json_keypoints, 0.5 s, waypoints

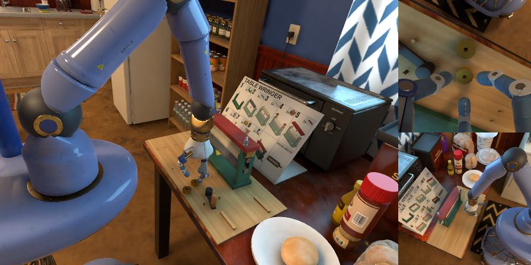R 429 27 58, 0 0 -100, 0 100 0, 39, tips 0 -28 147, 24 14 147, -24 13 147. Base. Camera 101 -522 606, 44 74 -51, 88 -46 9
{"arm": {"points": [429.5, 26.8, 177.6, 429.0, -2.1, 57.5, 429.2, 56.6, 57.7], "thumb": [0.0, -27.7, 146.6], "index": [23.7, 13.6, 146.6], "middle": [-23.7, 13.4, 146.7]}, "base": [0.0, 0.0, 0.000]}

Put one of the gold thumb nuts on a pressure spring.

{"arm": {"points": [429.5, 27.8, 143.4, 429.8, -1.5, 23.3, 429.5, 57.4, 23.4], "thumb": [0.0, -27.8, 146.6], "index": [23.7, 13.5, 146.5], "middle": [-24.2, 13.1, 146.4]}, "base": [0.2, -0.2, 0.000]}
